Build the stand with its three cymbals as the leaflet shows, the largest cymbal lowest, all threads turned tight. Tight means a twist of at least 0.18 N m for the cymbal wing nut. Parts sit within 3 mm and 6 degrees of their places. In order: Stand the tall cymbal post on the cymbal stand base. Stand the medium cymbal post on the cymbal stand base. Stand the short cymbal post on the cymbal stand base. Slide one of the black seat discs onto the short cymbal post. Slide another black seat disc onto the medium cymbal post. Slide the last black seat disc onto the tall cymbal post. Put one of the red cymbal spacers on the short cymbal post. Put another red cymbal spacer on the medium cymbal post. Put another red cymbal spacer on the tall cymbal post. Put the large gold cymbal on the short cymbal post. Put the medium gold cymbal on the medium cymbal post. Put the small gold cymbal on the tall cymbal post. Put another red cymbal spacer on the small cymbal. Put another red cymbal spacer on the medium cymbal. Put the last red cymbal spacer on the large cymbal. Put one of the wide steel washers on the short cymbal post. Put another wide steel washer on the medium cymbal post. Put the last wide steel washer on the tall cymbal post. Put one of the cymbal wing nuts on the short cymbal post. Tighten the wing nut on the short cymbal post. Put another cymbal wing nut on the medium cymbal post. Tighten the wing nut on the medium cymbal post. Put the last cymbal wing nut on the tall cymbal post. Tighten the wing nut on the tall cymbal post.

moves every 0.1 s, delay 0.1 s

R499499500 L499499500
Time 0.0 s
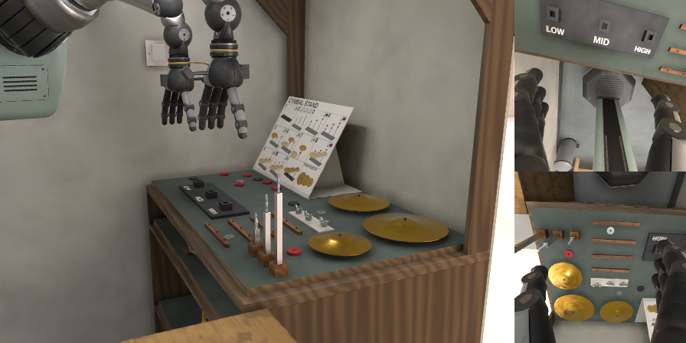C514 R482541520500600500448500585126t500425645i523574647m500574647r477574647e483447449 L445551594499600500553501415126t500576645i523426647m500426647r477426647e388453633

L498505498500500499500
L496515495500501498500
L493528491499502496500
L490538486498502494500
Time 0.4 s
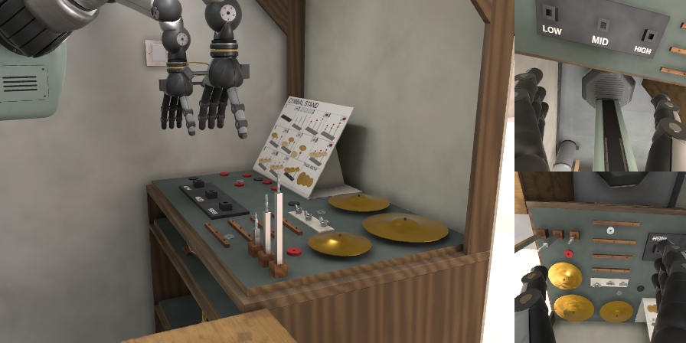C514 R482541520500600500448500585126t500425645i523574647m500574647r477574647e483447449 L444557592502600500552499414126t500576645i523426647m500426647r477426647e389457634

L487542482497501493500
L487541479496500492500
L486540476496499492500e503531507
L485539474495497492500e503529505
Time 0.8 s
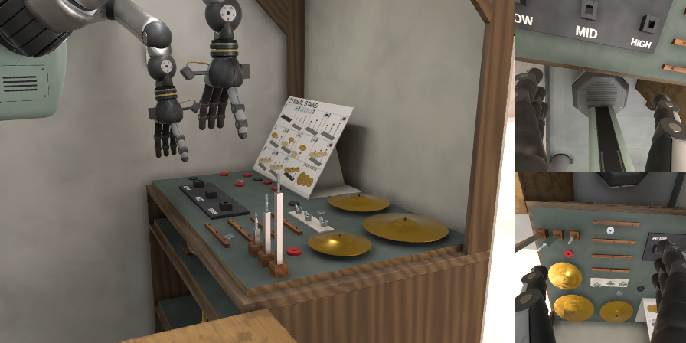C514 R482541520500600500448500585126t500425645i523574647m500574647r477574647e483446449 L439576583513599495551489414126t500576645i523426647m500426647r477426647e390470638

L485537472495496492500e504533503
L486537470495495492500e506538501
L487537469495493491500e507541499
L489537469496491491500
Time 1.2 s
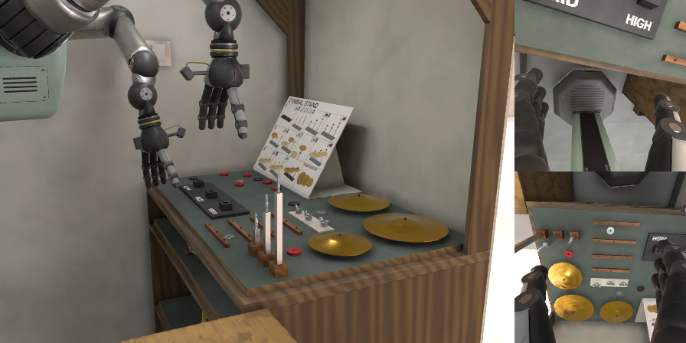C514 R482541520500600500448500585126t500425645i523574647m500574647r477574647e483447449 L434592570525596490555477420126t500576645i523426647m500426647r477426647e393485638

L491537469498490490500
L493538469499490490500
L496538469501490490500
L498539468503489490500
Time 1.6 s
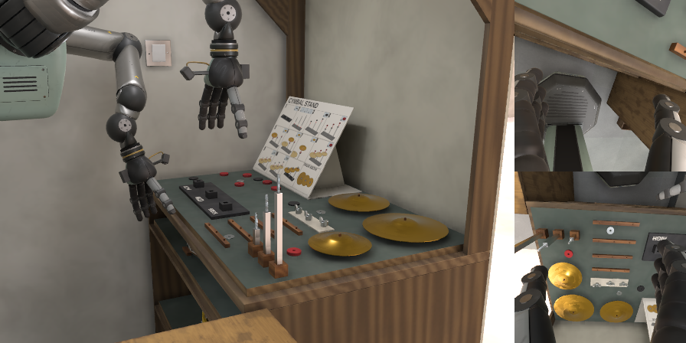C514 R482541520500600500448500586126t500425645i523574647m500574647r477574647e483447449 L432608557539592493562468428126t500576645i523426647m500426647r477426647e400506631

L499538466505489490500
L500535464507489491500
L498531463508490492500
L496527465509491494500
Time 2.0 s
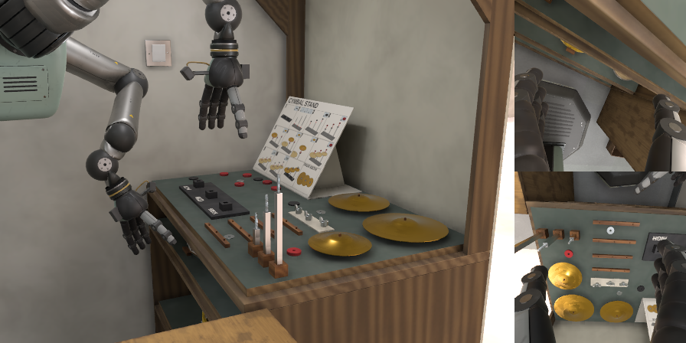C514 R482541520500600500448500586126t500425645i523574647m500574647r477574647e483447449 L432623542551586508568466436126t500576645i523426647m500426647r477426647e404534610

L493524467510492497500
L487522468510493499500
L483520469511494501500e459547448
L478519469512494504500
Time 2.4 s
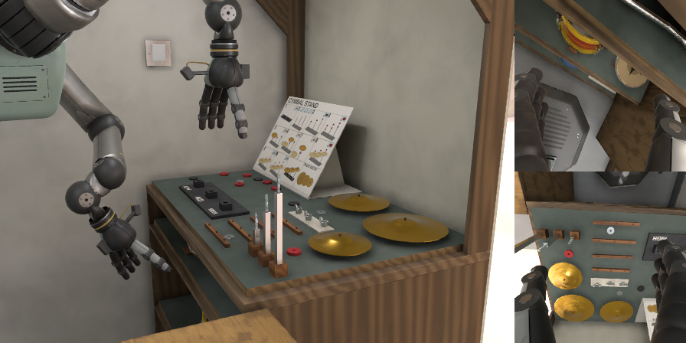C514 R482541520500600500448500586126t500425645i523574647m500574647r477574647e483447449 L428633528551582526574474438126t500576645i523426647m500426647r477426647e387561588

L472519469512495508500
L472516473510497509500
L477510481507499507500
L485505490504500504500
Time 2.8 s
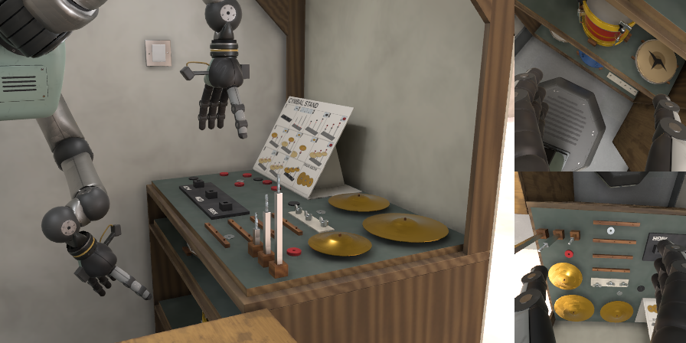C514 R482541519500600500448500586126t500425645i523574647m500574647r477574647e483447449 L418639516539583540579492440126t500576645i523426647m500426647r477426647e374569568

L493502497
hold
hold
hold
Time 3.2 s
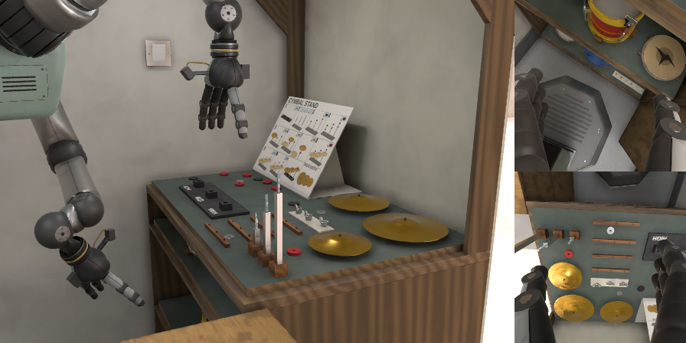C514 R482541520500600500448500585126t500425645i523574647m500574647r477574647e483447449 L416640516538583541579493440126t500576645i523426647m500426647r477426647e374570566

Ri500503499r500503499
R498499500i500512495r500512495
Ri500518491r500518491
Ri500518490r500518490
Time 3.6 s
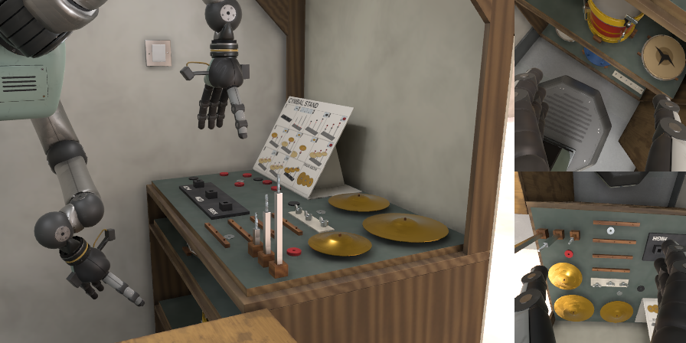C514 R482541519500600500448500585126t500425645i523584642m500574647r477584642e483447449 L416640515538583541579493440126t500576645i523426647m500426647r477426647e374570566

Ri500518487r500518487
hold
hold
hold
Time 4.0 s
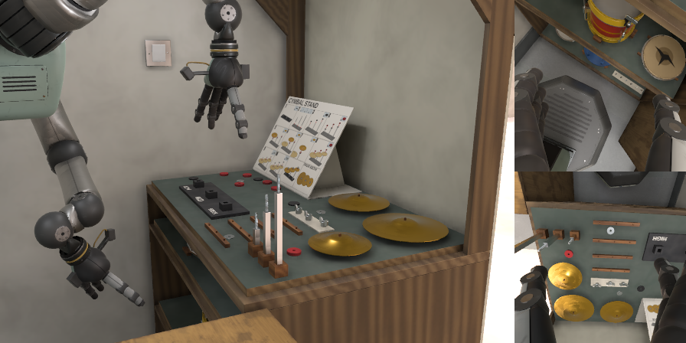C514 R482541520500600500448500586126t500424645i523601630m500574647r477601630e483447449 L416640515538583541579493440126t500576645i523426647m500426647r477426647e374570566

R501501496500496500500t500501500
R504502492500492500500t500504500m500496500
R505502491500491500500t500505500m500495500
R505502491500491500500t500505500
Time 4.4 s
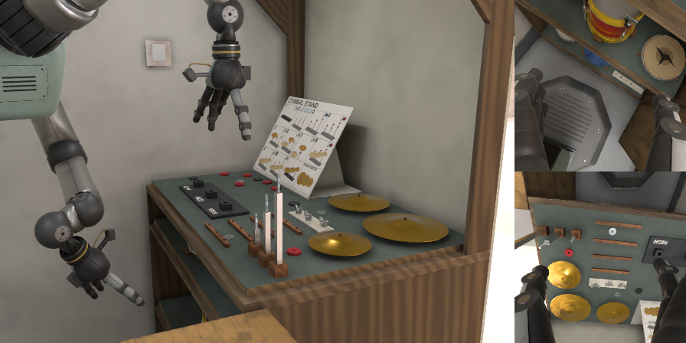C514 R484542517500600500441500580124t500428645i523602630m500570647r477602630e483448446 L416640516538583541579493440126t500576645i523426647m500426647r477426647e374570566

R504502491500491499500t500504500m500496500
R504502491500491499500t500502501m500496501
R504502491500490500500t500510503i500498502m500483504r500498502
R504502492500491500500t500501499i500500499m500499499r500500499
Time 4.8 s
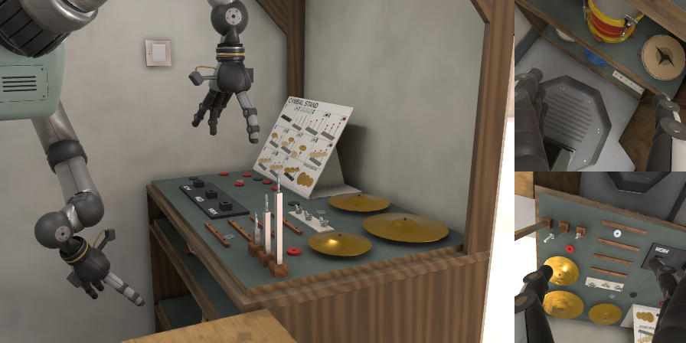C514 R487544513500600501430500571112t500432646i523602630m500563648r477602630e483449442 L416640516538583541579493440126t500576645i523426647m500426647r477426647e374570566

R504503492500492500500t500502498m500500498
R504502492500491500500t500501498m500503497
R504502492500491500500t500502499m500498499
R504502492500492499500t500504500m500496500
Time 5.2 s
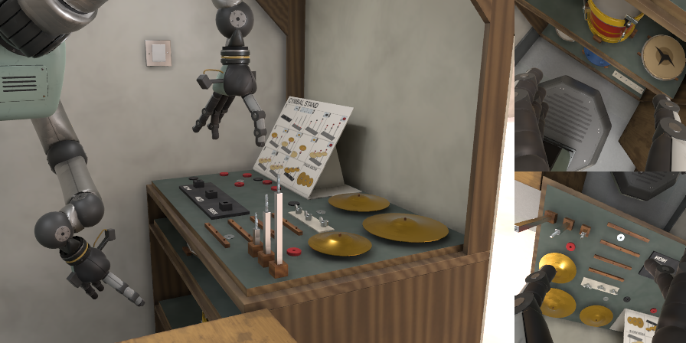C514 R489545509500600501421499561107t500436645i523598633m500561647r477598633e482451439 L416640515538583541579493440126t500576645i523426647m500426647r477426647e374570566

R504502492499492499500t500505500m500495500e498499495
R504502492499492500500t500506500m500495500e498499496
R504501493500492500500t500503500m500495500
R503501492500492500500t500504500m500495500
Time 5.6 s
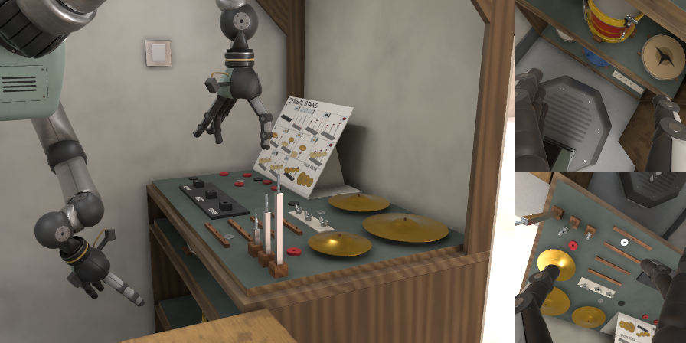C514 R492546506500600500414500551096t500441645i523598633m500555647r477598633e482451436 L416640516538583541579493440126t500576645i523426647m500426647r477426647e373570566

R503502492500492500500t500506500m500495500
R504502493500493500500t500509500m500495500
R504502493500493500500t500509500m500495500
R503501494500493500500t500502500i500504497m500492500r500504497
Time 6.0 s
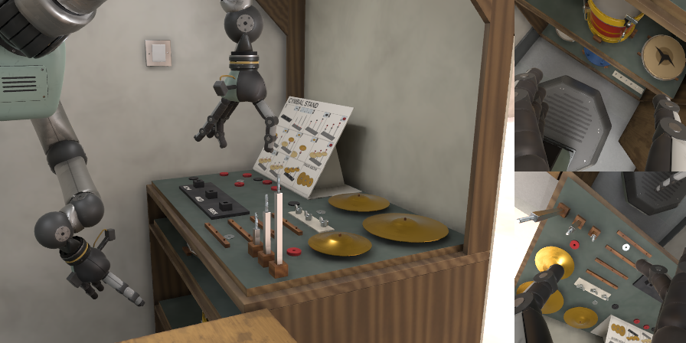C514 R494547502500600500409500541083t500448645i523598633m500549646r477598633e481453433 L416640515538583541579493440126t500576645i523426647m500426647r477426647e373570566

R503501494500493499500t500496500i500505496m500499500r500505496
R503501494500493499500t500499500m500497500
R503501493500493500500t500504500m500496497
R503501493500493500500t500507500m500495496
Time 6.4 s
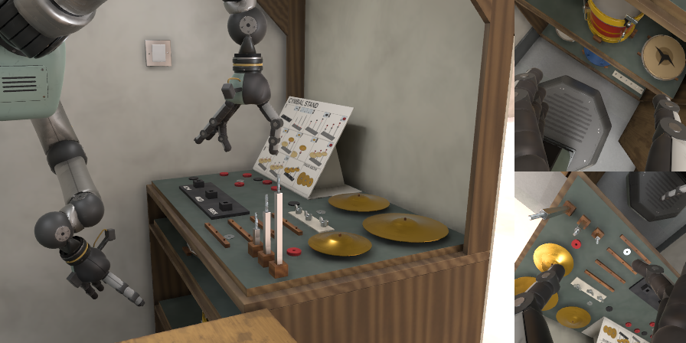C514 R496548500500600501405500531079t500448645i523602630m500544646r477602630e481454431 L416640515538583541579493440126t500576645i523426647m500426647r477426647e373570566

R503502493500493500500t500510496m500494494
R503502493500493500500t500511491m500495493
R503502493500492500500t500509490m500496493
R504501492499492499500t500507498i500500499m500492495r500500499
